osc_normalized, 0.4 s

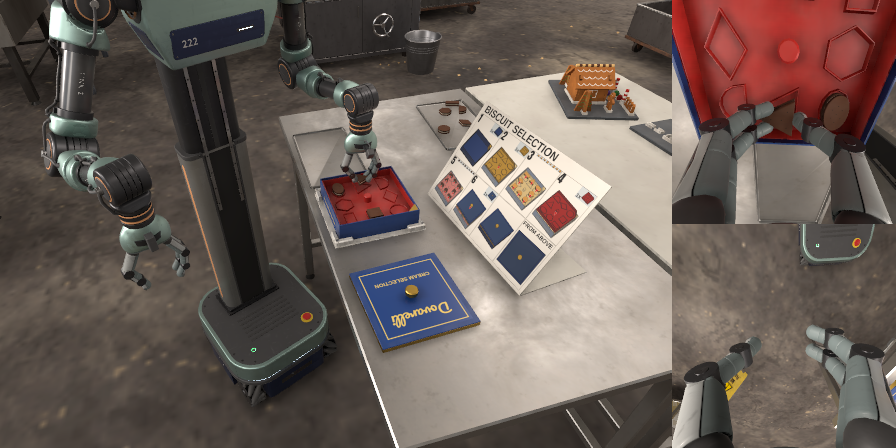R 402 -340 154, 0 0 -100, 0 100 0, 50, tips 0 -34 145, 12 33 146, -12 33 146. L 303 262 73, 0 0 -100, -38 -93 0, 20, tips 0 17 145, 12 -19 146, -12 -20 147. Base. Camera 1137 -426 822, -62 44 -65, 60 80 -4

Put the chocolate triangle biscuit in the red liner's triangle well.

[0.000, 0.000, 0.000, 0.000, 0.000, 0.000, 0.22, 0.000, 0.000, 0.000, 0.000, 0.000, 0.000, 0.000, 0.000, 0.000, -0.008, -0.014, -0.118, 0.012, 0.010, 0.000, 0.93, 0.000, 0.000, 0.000, 0.000, 0.000, 0.000, 0.000, 0.000, 0.000, 0.000, 0.000, 0.000]
